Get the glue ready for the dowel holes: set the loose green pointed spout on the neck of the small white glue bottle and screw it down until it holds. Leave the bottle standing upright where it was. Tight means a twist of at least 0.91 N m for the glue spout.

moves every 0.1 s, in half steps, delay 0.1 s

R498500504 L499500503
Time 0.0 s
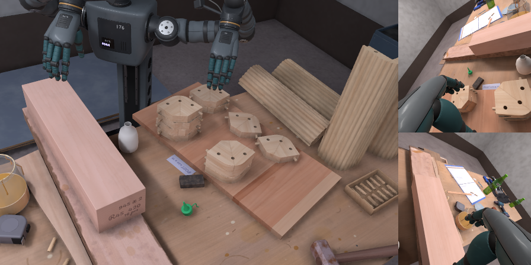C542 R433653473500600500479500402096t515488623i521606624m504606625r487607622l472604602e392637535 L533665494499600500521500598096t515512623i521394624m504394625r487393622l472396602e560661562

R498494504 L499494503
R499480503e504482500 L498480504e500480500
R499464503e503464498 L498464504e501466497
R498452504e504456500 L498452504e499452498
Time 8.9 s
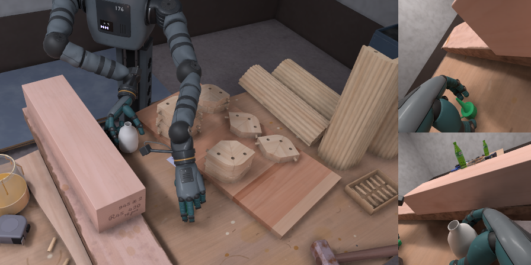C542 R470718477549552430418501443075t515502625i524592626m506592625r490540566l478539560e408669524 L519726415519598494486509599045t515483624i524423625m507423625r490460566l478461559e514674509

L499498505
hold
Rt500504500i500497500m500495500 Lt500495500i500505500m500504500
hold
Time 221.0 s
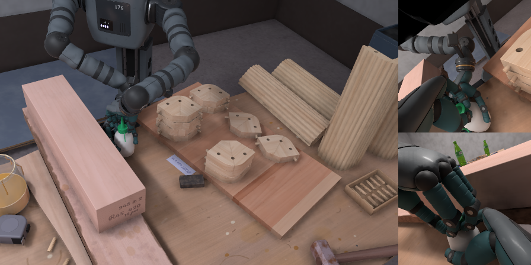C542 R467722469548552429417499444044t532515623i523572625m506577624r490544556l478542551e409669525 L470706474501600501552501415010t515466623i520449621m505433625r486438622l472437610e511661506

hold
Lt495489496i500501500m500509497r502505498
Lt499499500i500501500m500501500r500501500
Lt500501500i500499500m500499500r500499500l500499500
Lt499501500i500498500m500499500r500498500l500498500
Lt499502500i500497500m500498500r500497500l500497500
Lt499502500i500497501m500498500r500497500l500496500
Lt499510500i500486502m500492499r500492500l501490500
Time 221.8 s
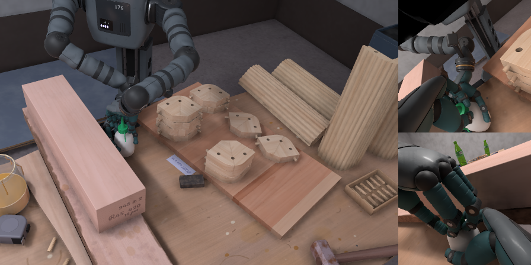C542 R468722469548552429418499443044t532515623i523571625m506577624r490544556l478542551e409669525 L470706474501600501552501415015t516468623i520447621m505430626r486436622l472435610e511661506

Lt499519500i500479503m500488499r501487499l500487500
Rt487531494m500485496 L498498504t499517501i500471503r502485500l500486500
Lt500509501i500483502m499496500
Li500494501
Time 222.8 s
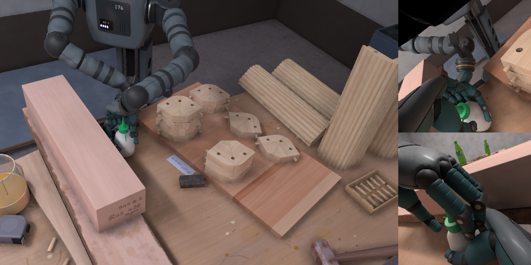C542 R468722469548552429418499443045t531514623i523571625m506577624r490544556l478542551e409669525 L469705474501600501552501415051t515487624i521420625m504419625r487419622l472417610e511661506

R501498506 L490472499497444499500i500500501
R500496504 L499480503499416498500i500502500
L500490504500408500500e585504538
L499496505500408500500e581498543
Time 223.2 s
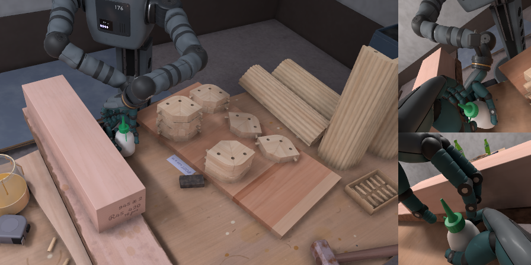C542 R468722469549552430418500443045t531514623i523571625m506577625r489544556l478542551e409669524 L467700473501600500580499440052t515486624i521419626m504419625r487419622l472417610e520660509

L498498504500408500500
R497496502 L498500504498410501500
Rt490531494r500499500 L499500503499414503500
L498500504501432502500
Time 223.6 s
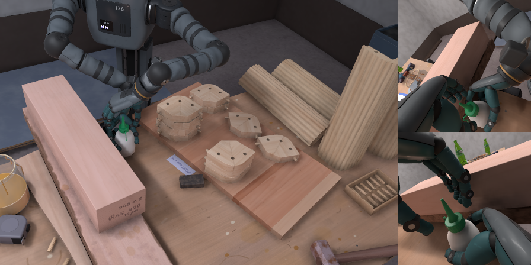C542 R468722469549552430418500443045t531514623i523571625m506577625r489544556l478542551e408669524 L467700473501600500600499505052t515486624i521420625m504419625r487419622l472417610e536659518

L498498504501466502500
hold
hold
R499496503 Lt500498500i500502500m500502500r500502500
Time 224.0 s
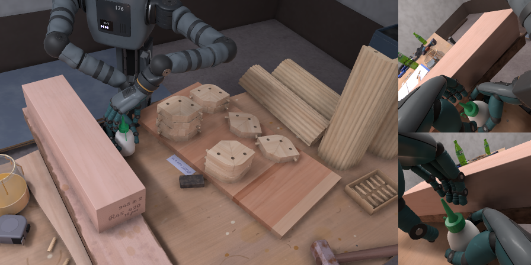C542 R468722469549552430418500443045t531514623i523571625m506577625r489544556l478542551e408669524 L467700473500600500594500535052t515486624i521420625m504419625r487419622l472417610e541659522

R501492506t491531494 L500500504t500495500i500505500m500505500r500505500l500503499
R505492513499500503500 L503500510499502498500t500499500i500501500m500502500l500504499
R508496521 L506500515499504498500t500492499i500504500m500502500l500504500
R509498523499500505500 L508498518500506500500t500498500i500501500m500502500
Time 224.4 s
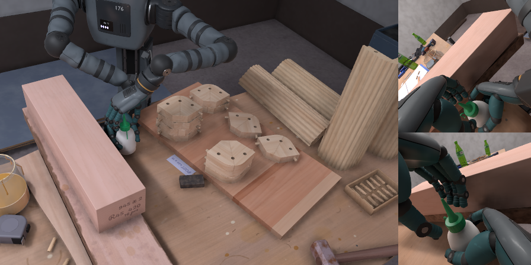C542 R469721471548552430418499443045t531514623i523571625m506577625r489544556l478542551e409668524 L468700474500600500594500534046t515484624i521423625m504423625r487423622l472421609e541659522

R509500520 L508498518500508500500t500494500i500504500
R506504515499500503500 L505500513t500502500i500501500
R502506508 L501502506i500499500
R500508504 L498510504i500499500
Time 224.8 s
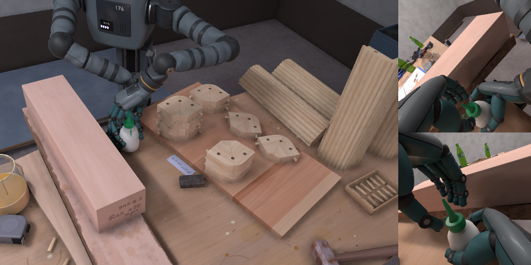C542 R471722474547553429418496443045t531514623i523571625m506577625r489544556l478542551e412669525 L470700476500600500595500531039t515480624i521426625m504425625r487424622l472422610e543659524

R498512504 L498518504i500499500
R498514504 L498520504
R499520505 L499520503
L500518500
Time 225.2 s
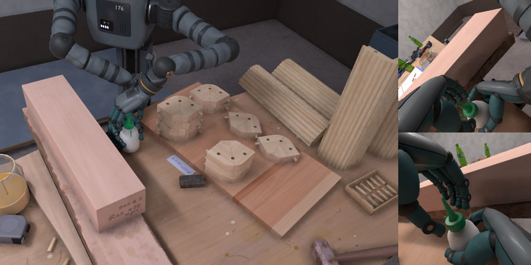C542 R471722474547552429418496443044t532515623i523572625m506577625r489544555l478542551e412670525 L470703477500600500595500531042t515482624i521425625m504425625r487424622l472422610e543660525

R497518506 L500512500
Rt487531494i499488497m500486497
hold
L498500501
hold
Lt500498500i500503500m500503500r500503500l500502500
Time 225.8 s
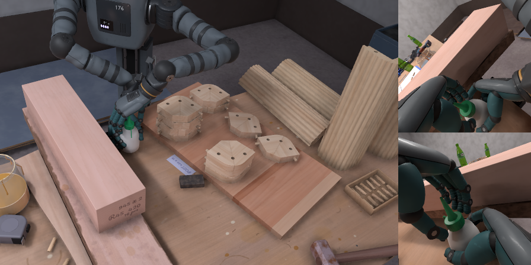C542 R471723474547553429418496443044t533515623i524572625m507577625r489544555l478542551e412670525 L470706477500600500595500531042t515482624i521425625m504425625r487424622l472422610e543661525

Lt500495500i500505500m500505500r500505500l500504500
Li500505500m500505500r500505500
Lt500496500i500505500m500505500r500505500l500504500
Lt500497500i500505500m500505500r500505500l501505500
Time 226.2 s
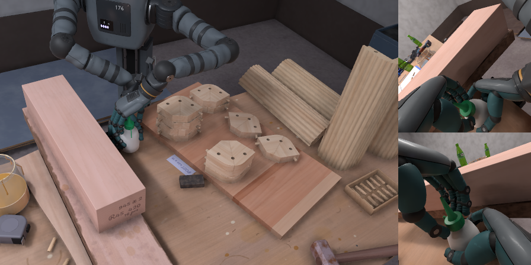C542 R471723474547553429418496443044t533515623i524572625m507577625r489544555l478542551e412670525 L470706477500600500595500531033t515478624i521430625m504430625r487429622l472426610e543661525

Lt500501500i500505500m500505500r500506500l501505500
Li500505500m500505500r500506500l500505500
Li500501500m500505500r500506500l500505500
Lm500505500r500506500l500505500
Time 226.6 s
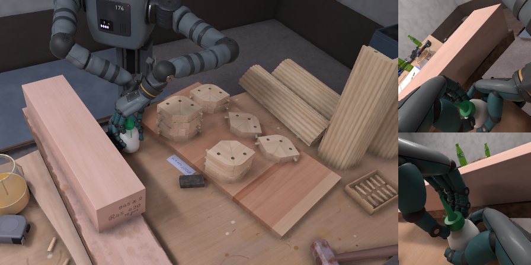C542 R471723474547553429418496443044t533515623i524572625m507577625r489544555l478542551e412670525 L470706477500600500595500531028t515479624i521434626m504436625r487436622l472432610e543661525

Lm500505500r500506500l500506500
Lt501493499i500505499m500501499r500503500l500505500
Lt501483497i500510498m500503498
Lt501481496i500511497m501504498
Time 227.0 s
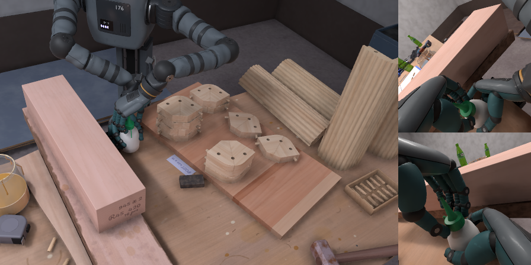C542 R471723474547553429418496443044t533515623i524572625m507577625r489544555l478542551e412670525 L470706477500600500595500531026t515477624i521435625m504438626r487442622l472439610e543661525

Lt502480495i499512497m501506498
Lt502479494i499513496m501507497
Lt502477494i499515496m500509497r500502500l500502500
Ll500503500
Li499515495
hold
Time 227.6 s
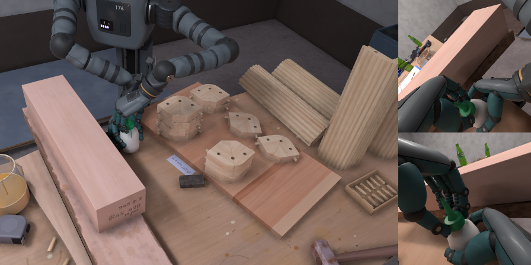C542 R471723474547553429418496443044t533515623i524572625m507577625r489544555l478542551e412670525 L470706477500600500595500531023t515475624i522436626m504438626r487443622l472442610e543661525

hold
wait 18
L498500501500504500500
R499516505 L498500501500526500500
L497500499500550500500
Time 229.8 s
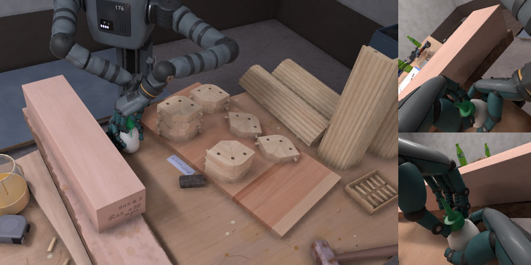C542 R471723474547553429418496443044t533515623i524572625m507577625r489544555l478542551e412670525 L470706477500600500596500527023t516476624i522436626m504439626r487444622l472443610e543661524

R500518504 L497500499500562500500e465502467
L497500499500564500500t498473491i498517494
R502518503 L496500500500564500500t495470489i499519493
L496500500500560500500t494468488i499522492
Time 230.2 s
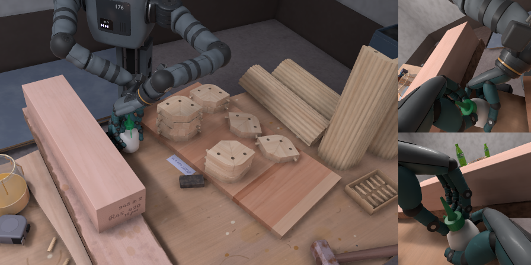C542 R471723474546553429418496444044t533515623i524572625m507577625r489544555l478542551e413670525 L470706476500600500598500482021t523475624i520435626m504442625r487444622l472443610e536662518

L496498500500538500500t491469488
Lt488470489
Lt486470489m501503499
hold
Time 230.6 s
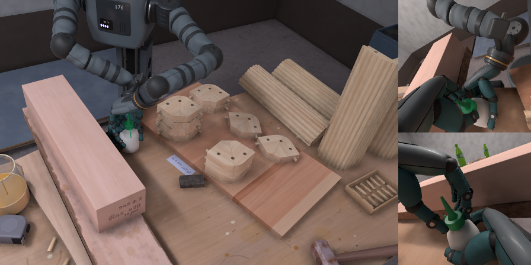C542 R471723474546553428417496444044t533515623i524572625m507577625r489544555l478542551e413670525 L469706476500600500592500462019t526473624i518435626m504443624r487444622l472443610e530663514

R505518504 L496498505500504500500t484470488i502524491
R508518502 L494498506500508500500
R511520498 L491500508500514500500t482470487
R512520497 L492500510500526500500
L494500510500538500500
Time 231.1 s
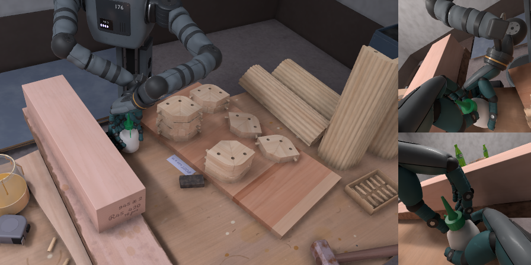C542 R471723474545553428417495445044t534516623i524572625m507577625r490544555l478542551e414670526 L469706476500600500591500458019t526474624i519435626m504444624r487444622l472443610e529663513

L493500509500530500500t482468487i501522492m501500500
Lm501502499
hold
hold
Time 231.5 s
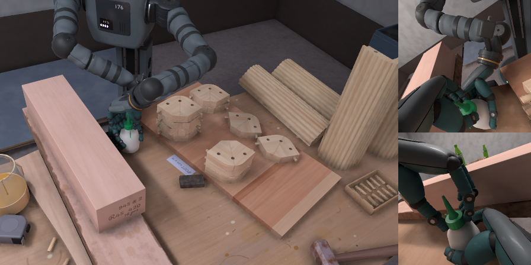C542 R471723474545553428417495445044t534516623i524572625m507578625r490544555l478542551e414671526 L469706476500600500583500444020t525475624i520437626m504443625r487444622l472443610e525663511

R515518503 L491500501500512500500
R517518506 L488500500500524500500
R518520508 L488500503500536500500
L489500504498544501500
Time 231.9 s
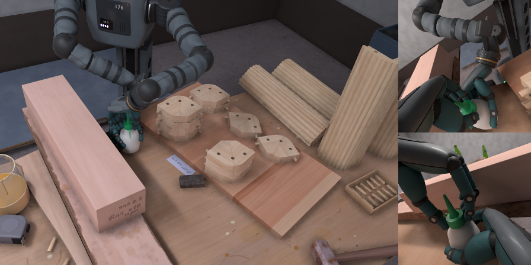C542 R472723474544553427416495446043t535518623i524574625m507579625r490544555l478542551e415671526 L469706476501600501577500436020t526475624i520437626m504444624r487444622l472443610e522663510

L490500503499532503500e470492488
R517520506
hold
hold
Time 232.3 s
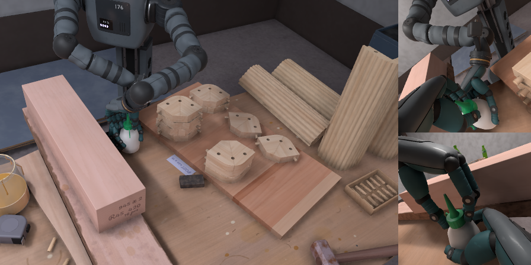C542 R472723474544553427416495446043t535518623i524574625m507579625r490544555l478542551e415671526 L468706476501600501566500425018t530474623i520436626m504445624r487444622l472443610e517662508

R513520511 L495500499498508501500
R509520516 L500500496498510501500
R509522516 L500500496498512501500
L497500499500512500500t481471488i501525491m501501500
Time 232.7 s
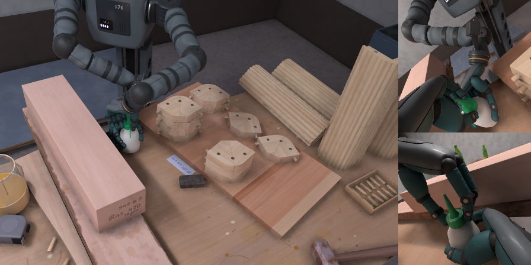C542 R472723474544553428417495445043t535518623i524574625m507579625r490544556l478542551e415671526 L469706475500600501563500423019t524472624i520433626m504443625r487444622l472443610e517661507

hold
Lt485472488i500524491m500501499
Li499523492m500501499
hold
L497500502497504499500t493479493i499519494
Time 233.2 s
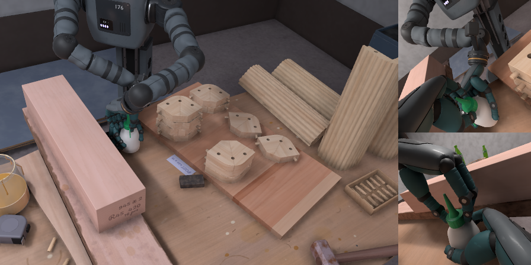C542 R472723474544552427416495445043t535519623i524574625m507579625r490544555l478542551e415671526 L469706475500600501561501421019t521472624i522432627m505443625r487444622l472443610e515661507

R507520512 L497500502497500499500t495493498i500507498m500501500
R503520510 L499500503497496499500t500501500i500499500m500499500r500499500l500499500
R501520506 L500500504499492498500t499501500m500498500r500498500l500498500
R499520505 L501500506499488498500t498501500i500498500m500497500r500497500l500497500
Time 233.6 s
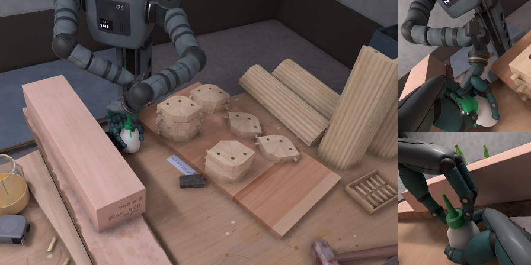C542 R472723474545553428417495444043t534518623i524574625m507579625r490544555l478542551e414671526 L469706475500600500564500423022t523474624i521431626m505443625r487443622l472442610e516661507

L500500507499478498500t498501500i500497500m500497500r500497500l500497500
L501498506500466500500t497503499i500495499m500492500r500493500l500493500
L502500508500444500500t495507499i500494499m500486500r500490500l499486500
L504500507500422500500t495506500i500497500m500488501l500487500e572500539
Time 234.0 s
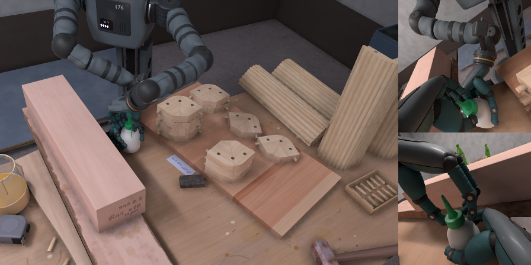C542 R472723474546553429418495443044t534517623i524573625m507578625r490544555l478542551e414670526 L469706476500600500579500439032t520479624i521427626m505436625r487437622l472436610e522662510

L503498505500414500500t495504501i500499500r500490500l501490500e574492547
L500498504500414500500t498499501i500501500
L499500503500416500500t499497500m499499500
L498500501500422500500
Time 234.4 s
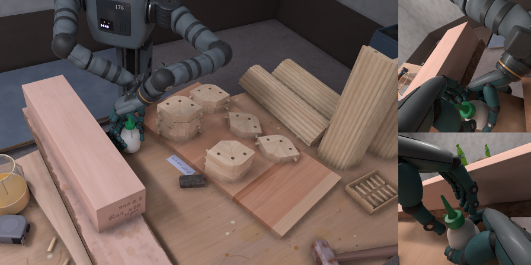C542 R472723474546553429418495443044t534517623i524573625m507578625r490544555l478542551e414670525 L470706477501600500600499498042t515483625i521425626m505427625r487426622l473424610e537661519

L498500501500452500500t500498500
L498498501498484501500
hold
L499500503500500500500
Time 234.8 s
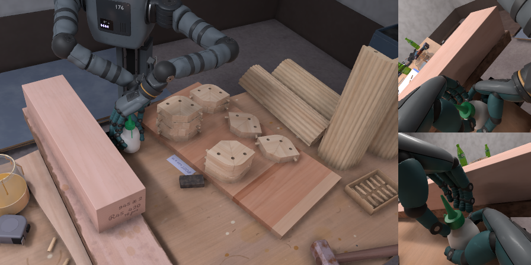C542 R472723474546553429418495443044t534517623i524573625m507578625r490544555l478542551e414670525 L470706477500600500596500527039t515480624i521426626m504426625r487425622l473424610e543660524

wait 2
L503500501500496500500
L504500500500492500500
L503500501
hold
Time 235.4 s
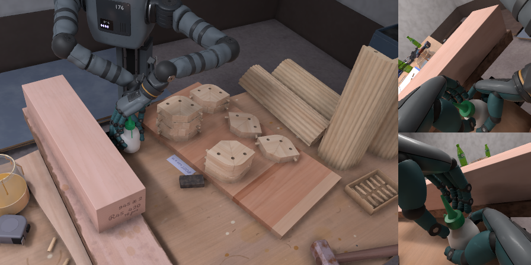C542 R472723474546553429418495443044t534517623i524573625m507578625r490544555l478542551e414670525 L471706477500600500595500530039t515480624i521426626m504426625r487425622l473424610e543660525

hold
Lt500495500i500506500m500505500r500506500l500502500
hold
Lt500495500i500506500m500505500r500506500l500503500
Lt500496500i500507500m500505500r500506500l500503500
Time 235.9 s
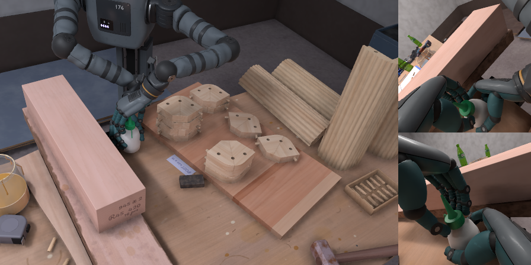C542 R472723474546553429418495443044t534517623i524573625m507578625r490544555l478542551e414670525 L471706477500600500595500530031t515476624i521431626m504431625r487431622l473425610e544660525

Lt500501500i500506500m500505500r500506500l500503500
Li500502500m500505500r500506500l500503500
Lm500505500r500506500l500504500
Lt500498500i500503499m500501500r500505500l500505500
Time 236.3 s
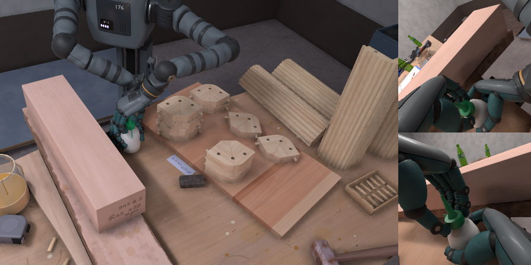C542 R472723474546553429418495443044t534517623i524573625m507578625r490544555l478542551e414670525 L471706477500600500595500530027t515477625i521434626m504436626r487438622l473429610e543660525

Lt501486497i499510497m500503498l500509499
Lt502477493i499515495m501505497l500509499
Lt502476493i499515495m501507497
Lt502477493i499516495l500503500
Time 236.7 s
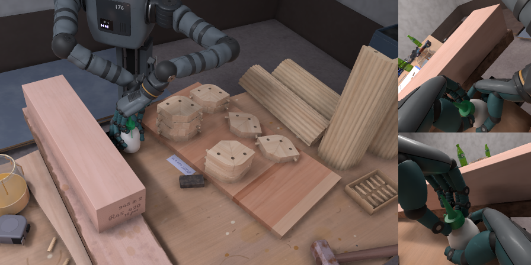C542 R472723474546553429418495443044t534517623i524573625m507578625r490544555l478542551e414670525 L471706477500600500595500530024t515474624i521435626m504436625r487442622l473439609e543660525

Lt502477493m500508497
hold
Lt502476492i499517495
Lt503475492
hold
Lt503474491i499518494
Lt503473491m501508497
hold
Lt503472490i498519493m501509497
hold
Lt503471490
Lt503470489i498520493
hold
Lt503469488
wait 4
